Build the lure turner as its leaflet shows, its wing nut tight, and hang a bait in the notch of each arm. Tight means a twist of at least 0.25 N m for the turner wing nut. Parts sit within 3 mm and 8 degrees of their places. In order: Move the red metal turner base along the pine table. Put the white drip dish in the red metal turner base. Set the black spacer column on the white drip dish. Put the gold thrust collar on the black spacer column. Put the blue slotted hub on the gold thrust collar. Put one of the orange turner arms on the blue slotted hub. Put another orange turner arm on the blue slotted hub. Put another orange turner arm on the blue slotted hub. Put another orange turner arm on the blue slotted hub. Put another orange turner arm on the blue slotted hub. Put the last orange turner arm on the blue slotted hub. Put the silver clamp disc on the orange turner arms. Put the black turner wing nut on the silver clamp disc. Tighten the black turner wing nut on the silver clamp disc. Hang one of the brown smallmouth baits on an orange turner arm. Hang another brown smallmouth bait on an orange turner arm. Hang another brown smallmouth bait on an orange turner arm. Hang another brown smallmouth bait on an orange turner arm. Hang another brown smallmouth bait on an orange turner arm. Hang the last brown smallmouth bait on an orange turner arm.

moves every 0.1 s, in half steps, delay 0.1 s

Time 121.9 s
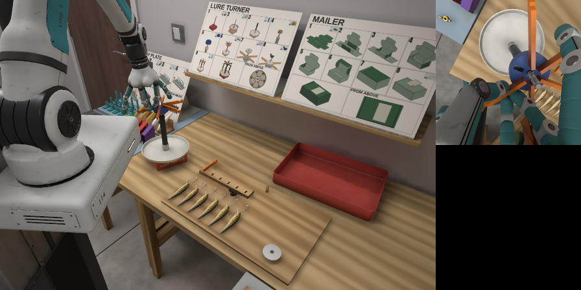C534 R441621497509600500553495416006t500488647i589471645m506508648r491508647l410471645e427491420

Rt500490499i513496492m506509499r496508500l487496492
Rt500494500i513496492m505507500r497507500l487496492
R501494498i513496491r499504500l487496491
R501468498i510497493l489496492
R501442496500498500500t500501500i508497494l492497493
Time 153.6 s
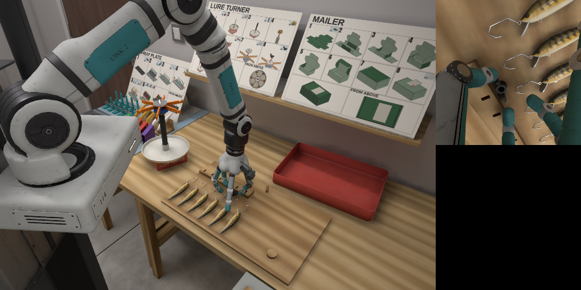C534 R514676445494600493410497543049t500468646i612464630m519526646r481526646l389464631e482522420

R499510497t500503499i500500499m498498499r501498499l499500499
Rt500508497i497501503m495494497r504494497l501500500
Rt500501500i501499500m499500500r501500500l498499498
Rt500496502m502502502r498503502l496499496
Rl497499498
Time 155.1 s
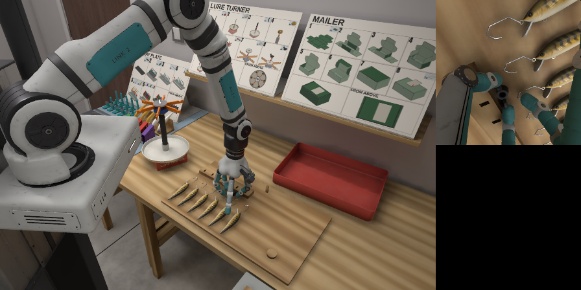C534 R514678445494600493410497544035t500475645i609464632m513519644r484523646l391465633e483524421

Ri494502505r504492497l506502505
Ri494502505l506502505
Ri494502504m499499500l506502504
Ri494502504l506502504
R498496499i494502504r503491497l505502503
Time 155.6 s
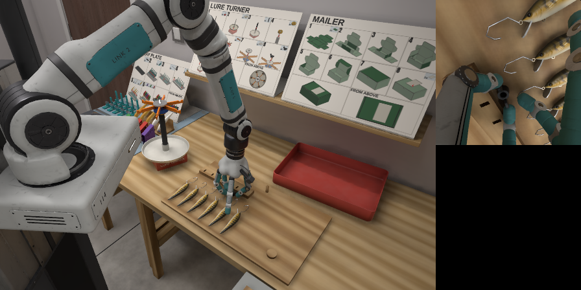C534 R514678445494600493410497544033t500475645i600467639m512516644r485523646l400468640e483524421

R498492499t500506498i493502504l506502504
R497486497i493502504l506502503
R497482497
R499480497i495502502m499499500l503501501
R498480499t500507497r504491496l504501502
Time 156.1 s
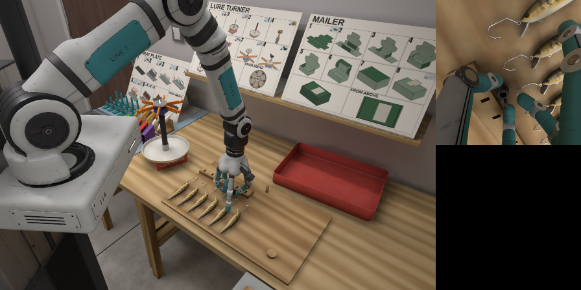C534 R514675445494600493410497544032t500475646i591470644m511516644r485523646l408470644e482521420

R498486499
hold
hold
hold
R500498508502514501500
R502498521502530501500
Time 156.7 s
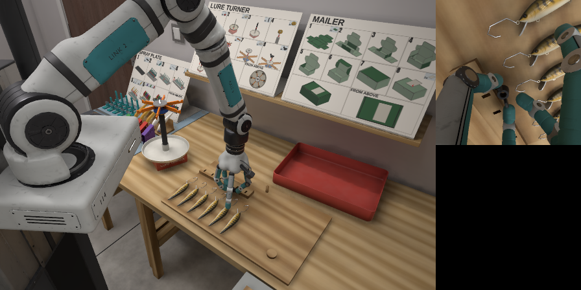C534 R514673445494600494411497545032t500475646i589471645m511515643r485523646l411471645e482520419

R504498528502540501500
R503498530501544503500
R503496530501544503500
R504498528502542501500
R502502520500532500500
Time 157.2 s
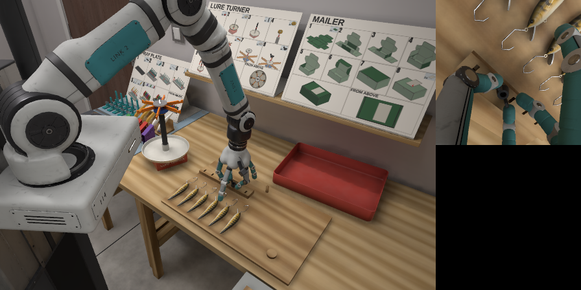C534 R515673454491600498434496575032t500475646i589471645m511515643r485523646l411471645e482523422

R500506513500520500500r504490496
hold
hold
hold
hold
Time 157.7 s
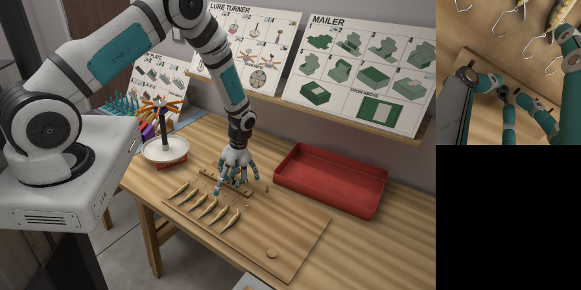C534 R516674456490600499444496583032t500475646i589471645m511515643r485523646l411471645e482524422

R499498497500502500500t500503499r502495498
Rt500501500r500499500
Rt500499500m500501500r500501500
R498496499500498500500m501501500r499501500
R498486499501490498500t500499499m501502500
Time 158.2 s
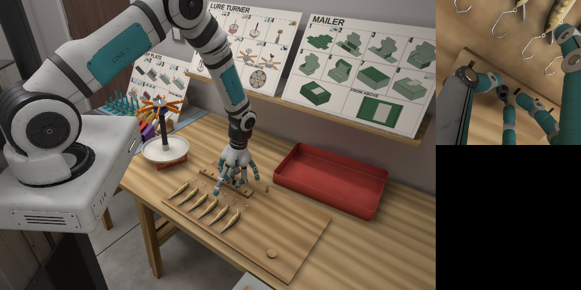C534 R516674456490600499445496583034t500473646i589471645m511516643r484525647l411471645e482524422

R500478500503478499500t500499500i502499499m502502501r499500500l498499499
R500480500503454497500t500495500i503499499m504505501r497503500l497499499
R500490500503430497500i513496493m506507502l487496493
R500496500504414495500t500496501i516495491m506507502r498502500l487496492
R502498501506408494500i515495490m504506502l488496492
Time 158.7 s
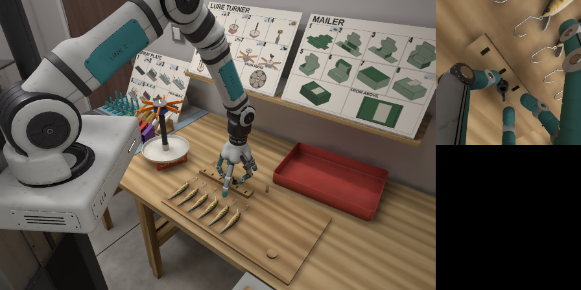C534 R516671457494600498411496546046t500468646i600468639m517523645r481527647l401468640e480521422

R502496501506408494500t500499500i511496491l491497493
R500496500506412495500t500499500i505499496m501502501l491497492
R500496500504426495500i507498493m501501500l493498494
R501496498503444497500i506498494m501501500l495498495
R501496498503470499500i504499496
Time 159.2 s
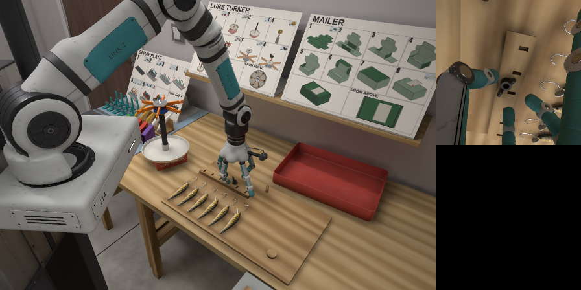C534 R517671457500600500403499475050t500467647i610465632m519526646r481527647l389464630e479520422

R499498497i504499496
hold
hold
R499518502501492498500t500504500i503499497m498497500r502496500
R499534502501484498500t500505500m497496500r503495500
R499526502500488500500t500505500
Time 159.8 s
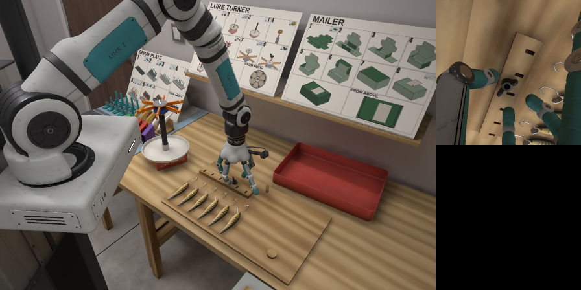C534 R517674457500600500406500467047t500469647i610465632m518526647r482525647l388463629e480523423

Rt500505500m497496500r503495500
Rt500505500m497496500r503495500
Rt500505500m497496500r503495500
Rt500505500m497496500r504495500
R499498497t500505500m497496500r504495500
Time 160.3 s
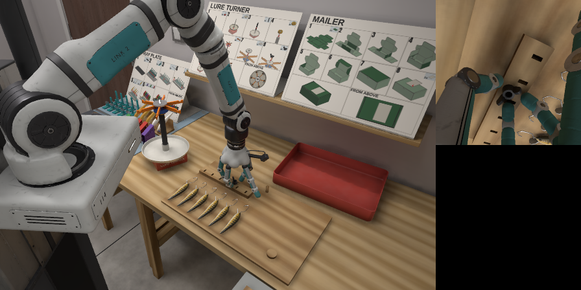C534 R518676458500600500407500464031t500477647i610465632m514520647r486518647l388463629e481524424

Rt500505500m497496500r504495500
Rt500505500m497496500r504495500
Rt500505500m497495500r504495500
Rt500505500m497495500r504495499
Rt500502500m497495500r501498499
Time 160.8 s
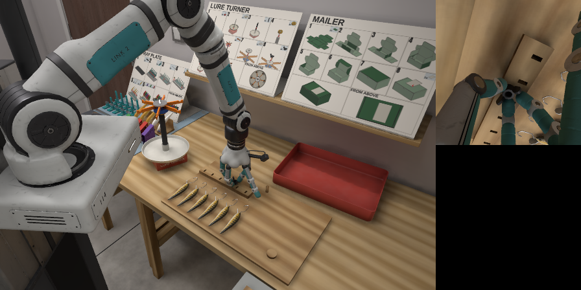C534 R518676458500600500407500464016t500484647i610465632m510514647r491512648l388463629e481524424

Rt500500499m496495499
Rt500505497m498498498r503496497l500500501
Rt500509496i501499499m497496497r505493497l502501502
Ri497501503r505494497l506502505
R498494499i494502505m497495497l506502505
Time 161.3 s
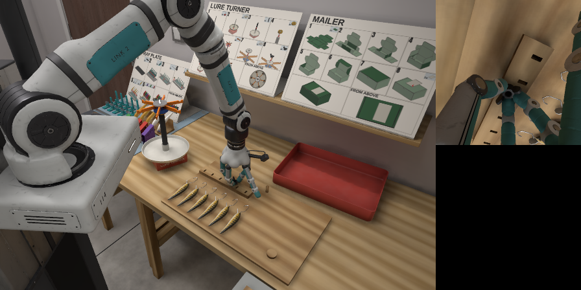C534 R518676458500600500407500464013t500485647i610464632m508512647r492511647l389464630e481524424

R499480497t500508496i493502506r504493496l506502505
R496460499i494502505l506502505
R489440503500498500500m497494496l506502504
R478428510i497501502l506502504
R457420524500496500500t500509495l506502504
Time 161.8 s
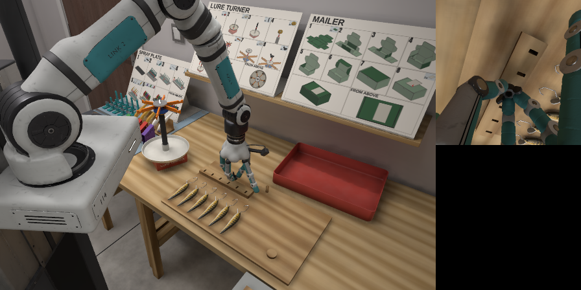C534 R516666458500600500407500463012t500486647i602467639m508512647r492511648l398467638e476515421

R434414536500494500500i499500501m496494496r505492495l506502504
R422412541500492500500i497501502l507502504
R419414544500492500500t500510495m496493496l507502504
R419416544499494502500r505492495l506502503
R420416542499494502500
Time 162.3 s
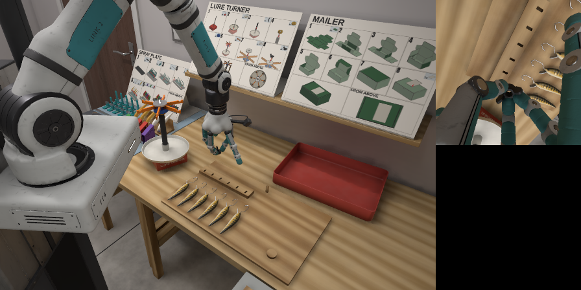C534 R498644469501600500409501458012t500486647i598468641m508512647r492511647l408470643e458499419

R422414543499492502500
R422412543499492502500
R419414544499492502500
R418420548500490500500
R415430553500488500500
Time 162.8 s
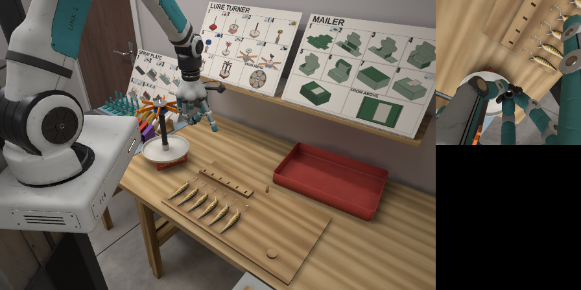C534 R477621482501600500413500452012t500486647i598468641m508512647r492511647l410471645e442489413

R409442558499486502500
R408460562499484502500
R412476563499482502500
R428492555501484503500
R450504541501488503500
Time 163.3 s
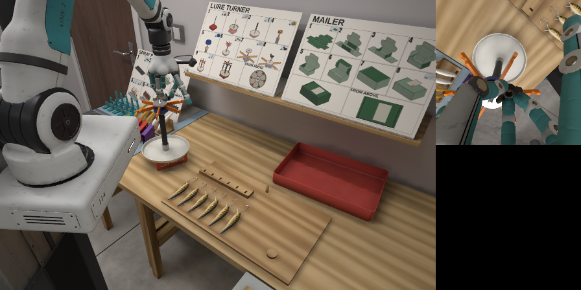C534 R454610499501600499421500439012t500486647i598468641m508512647r492511647l410471645e433490417

R475504520
R492500504
hold
hold
hold
